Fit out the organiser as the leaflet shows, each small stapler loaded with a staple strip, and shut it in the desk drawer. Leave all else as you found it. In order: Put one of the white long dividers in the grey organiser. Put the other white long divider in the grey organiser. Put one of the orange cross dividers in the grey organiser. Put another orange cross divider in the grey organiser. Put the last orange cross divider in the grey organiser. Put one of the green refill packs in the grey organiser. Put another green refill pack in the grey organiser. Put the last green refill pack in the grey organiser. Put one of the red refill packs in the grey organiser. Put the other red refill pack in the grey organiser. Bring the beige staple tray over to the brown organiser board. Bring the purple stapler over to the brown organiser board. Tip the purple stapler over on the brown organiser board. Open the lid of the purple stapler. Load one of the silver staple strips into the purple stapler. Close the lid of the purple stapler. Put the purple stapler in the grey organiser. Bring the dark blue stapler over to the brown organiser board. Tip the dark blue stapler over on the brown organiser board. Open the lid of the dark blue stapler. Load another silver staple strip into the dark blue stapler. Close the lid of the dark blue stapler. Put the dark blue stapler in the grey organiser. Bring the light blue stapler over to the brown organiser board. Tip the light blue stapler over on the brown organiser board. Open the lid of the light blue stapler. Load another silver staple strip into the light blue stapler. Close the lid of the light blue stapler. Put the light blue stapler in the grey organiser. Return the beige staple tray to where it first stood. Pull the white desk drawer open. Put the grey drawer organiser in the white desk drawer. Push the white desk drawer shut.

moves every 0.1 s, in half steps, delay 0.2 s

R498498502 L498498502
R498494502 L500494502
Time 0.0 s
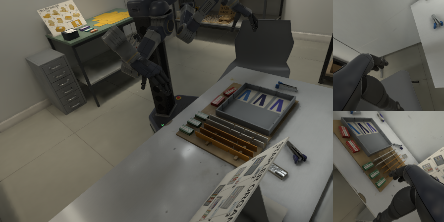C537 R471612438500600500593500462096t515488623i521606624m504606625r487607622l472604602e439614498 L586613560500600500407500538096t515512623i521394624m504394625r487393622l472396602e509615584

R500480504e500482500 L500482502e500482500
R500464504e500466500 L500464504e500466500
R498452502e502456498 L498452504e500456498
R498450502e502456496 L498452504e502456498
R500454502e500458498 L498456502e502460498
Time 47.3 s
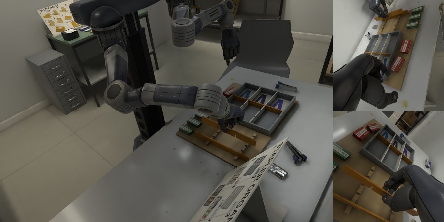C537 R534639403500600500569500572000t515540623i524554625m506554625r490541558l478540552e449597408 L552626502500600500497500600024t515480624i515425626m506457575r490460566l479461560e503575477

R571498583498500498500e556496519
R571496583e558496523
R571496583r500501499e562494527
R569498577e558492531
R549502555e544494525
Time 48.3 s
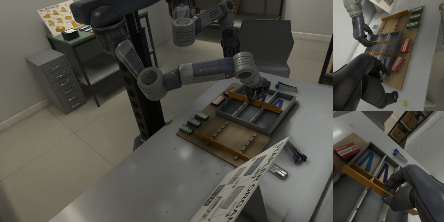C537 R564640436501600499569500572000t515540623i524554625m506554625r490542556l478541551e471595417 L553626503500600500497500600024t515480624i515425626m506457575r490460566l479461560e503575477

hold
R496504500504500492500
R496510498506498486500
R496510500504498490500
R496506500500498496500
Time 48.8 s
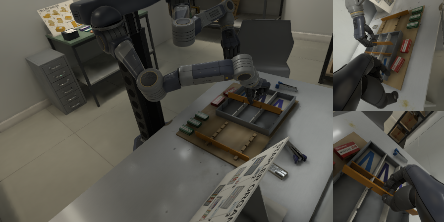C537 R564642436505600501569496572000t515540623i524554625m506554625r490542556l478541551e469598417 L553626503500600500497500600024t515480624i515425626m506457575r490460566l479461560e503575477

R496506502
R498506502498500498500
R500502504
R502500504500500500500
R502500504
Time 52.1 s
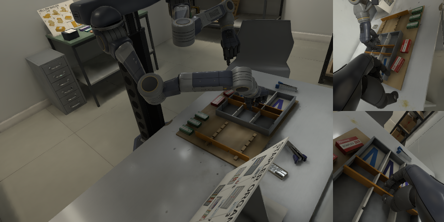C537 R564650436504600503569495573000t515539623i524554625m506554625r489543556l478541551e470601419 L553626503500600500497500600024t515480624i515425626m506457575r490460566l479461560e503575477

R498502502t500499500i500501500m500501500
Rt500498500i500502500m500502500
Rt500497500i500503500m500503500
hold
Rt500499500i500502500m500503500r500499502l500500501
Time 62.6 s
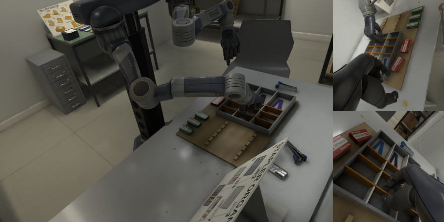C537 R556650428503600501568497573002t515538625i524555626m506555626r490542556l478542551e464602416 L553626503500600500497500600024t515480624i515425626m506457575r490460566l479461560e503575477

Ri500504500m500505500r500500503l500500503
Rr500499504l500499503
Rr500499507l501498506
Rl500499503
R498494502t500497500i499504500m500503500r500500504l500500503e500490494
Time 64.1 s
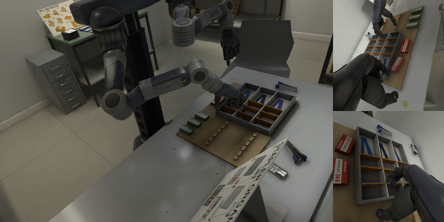C537 R536642432502600499600498510067t515506625i524588626m506588625r490540566l479539560e433608411 L552626503500600500497500600024t515480624i515425626m506457575r490460566l479461560e503575477

R436498519500568502500
R438498517500568502500
R442502515500564504500e506530524
R450510515500554504500e510524522
R470524510500532504500e500520518
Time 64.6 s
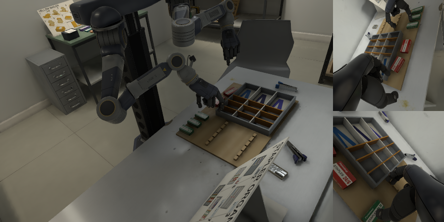C537 R518642437502600499585498447067t515506625i524588626m506588625r490540566l479539560e428619419 L553626503500600500497500600024t515480624i515425626m506457575r490460566l479461560e503575477

R488536504e490514512
R496526500500502502500e492506506
R498508502
hold
hold
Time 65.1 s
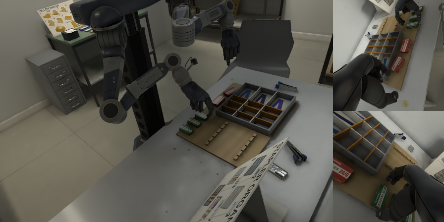C537 R513647438501600500572499431067t515506625i524588626m506588625r490540566l479539560e427622422 L553626502500600500497500600024t515480624i515425626m506457575r490460566l479461560e503575477

R500514502500500502500
R500526502
R500524502
R500518502
hold
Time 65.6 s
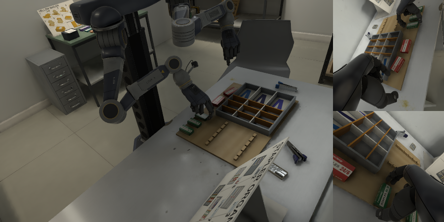C537 R513652438500600500573500431067t515506625i524588626m506588625r490540566l479539560e426623423 L553626502500600500497500600024t515480624i515425626m506457575r490460566l479461560e503575477

R498502502
hold
Rt500505500i500496500m500495500
hold
Rt500505500i500496500m500495500
Rt499504500i500495500m500495500
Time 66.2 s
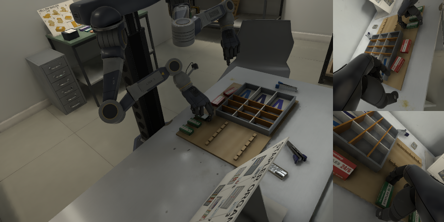C537 R512653438500600500573500431062t515509625i524586626m506585625r490540566l479539560e425624424 L553626502500600500497500600024t515480624i515425626m506457575r490460566l479461560e503575477

Rt499504500i500495500m500495500
Rt500504500i500495500m500495500
Rt500499500i500495500m500501500
Rt500503500i500499500m500499500
Rt501509499i500498499m500497499r500500498l500501498
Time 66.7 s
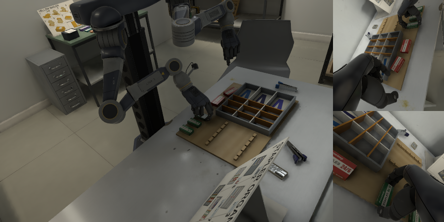C537 R513653438500600500573500431053t515512625i524579626m506580625r490540566l479539560e425624424 L553626502500600500497500600024t515480624i515425626m506457575r490460566l479461560e503575477

Rt501513499i500496500m500494499r500500497l500500497
R500478502i499495500l501500497
R502442500t501512499i499493500m500493499r500500497l501500498
R522434498i499493499r499500497l501501498e554476475
R554456493500500502500l500500498e574472475
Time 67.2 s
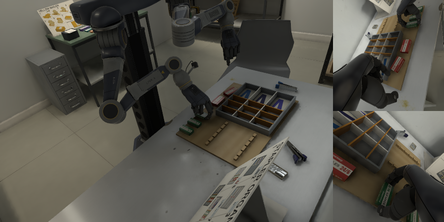C537 R513647438500600500572500431051t515514625i523579626m506579625r491540563l479539556e428623422 L553626502500600500497500600024t515480624i515425626m506457575r490460566l479461560e503575477

R584480489r500500497l500500498e584472483
R600494487e586472491
R606500485t500512499r500501497l500501498e582472497
R606500485e580470503
R606500483e578466507
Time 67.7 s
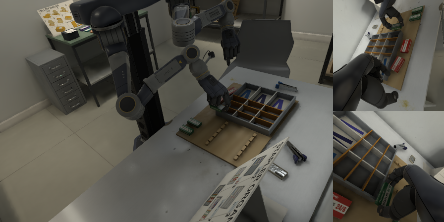C537 R535641435498600500572501431050t515513625i523579625m506579625r490541559l479540553e451615419 L553626502500600500497500600024t515480624i515425626m506457575r490460566l479461560e503575477

R606502483r500501498l500501499e576464513
R606502483e576464519
R606500483e576462527
R604500483r499501499e572460533
R598502483
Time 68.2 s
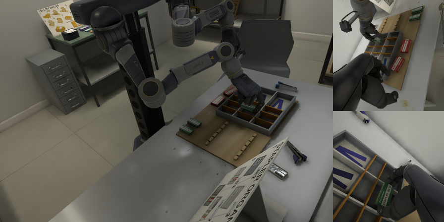C537 R565642430498600501572502431051t515513625i523579625m506579625r490542556l478541551e473604423 L553626503500600500497500600024t515480624i515425626m506457575r490460566l479461560e503575477

R572506487
R532510492
R506510494
R498506496
hold
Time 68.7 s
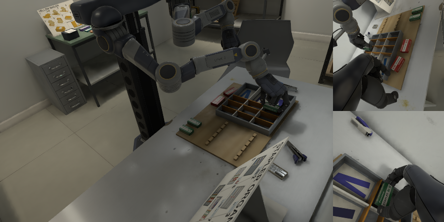C537 R581644428498600500572501431051t515513625i523579625m506579625r489542556l478541551e485598431 L553626503500600500497500600024t515480624i515425626m506457575r490460566l479461560e503575477

hold
hold
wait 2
R496498500
hold
hold
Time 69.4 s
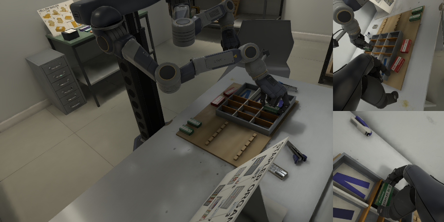C537 R581644427499600500572501431051t515513625i523579625m506579625r489542556l478541551e484599431 L553626503500600500497500600024t515480624i515425626m506457575r490460566l479461560e503575477

hold
R500506500500500498500
R500510498t500510499i500496500m500495499
R500508498500500498500t500503500i500499500m500498500
Rt500499500i500501500m500501500
R498500502t500498500i500502500m500502500
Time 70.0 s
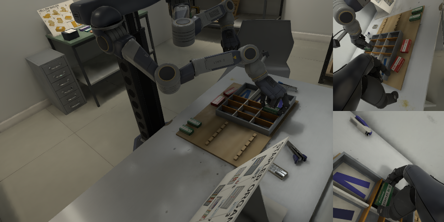C537 R581646427500600500572500431051t515513625i524579626m506579625r489542556l478541551e484600431 L553626503500600500497500600024t515480624i515425626m506457575r490460566l479461560e503575477

Rt500497500i500503500m500503500
Rt500496500i500504500m500504500
Rt500496500i500506500m500505500r500500503l500499502
Rr500499504l501498506
R496494500t500497500i500507500m500506500r500498507
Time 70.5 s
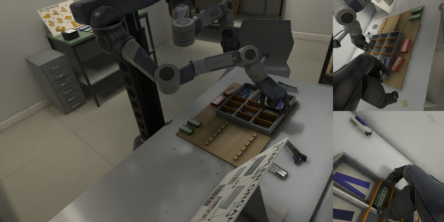C537 R581646427500600500572500431059t515509625i524583626m506582625r489542556l478541551e484600431 L553626503500600500497500600024t515480624i515425626m506457575r490460566l479461560e503575477

R482476500i500504500m500507500l500500503
R460458500t500499500i500501500m500503500r500501503l500500502
R428468503i500499500r500500502l500500502e449514459
R400490503m500499500r500500502
R390502503m500499500
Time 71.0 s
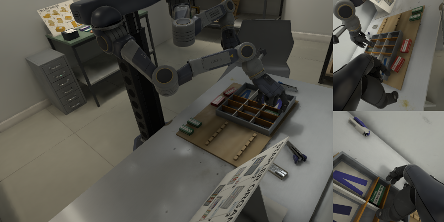C537 R575640427501600500572499431068t515506625i524589626m506589625r490541564l478540558e477601425 L553626503500600500497500600024t515480624i515425626m506457575r490460566l479461560e503575477

R390504503r500499501
R390504505e414536479
R390502505r500500501e412532485
R388504505l501499501e410534493
R388504505e406532501
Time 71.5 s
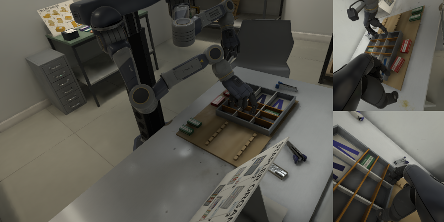C537 R545640428502600500572499431067t515506625i524588626m506588625r490540566l478540559e452613418 L553626503500600500497500600024t515480624i515425626m506457575r490460566l479461560e503575477

R390504505e404530509
R390504503e400528517
R392506503e396524525
R400510505e398518533 L500498502
R436524505
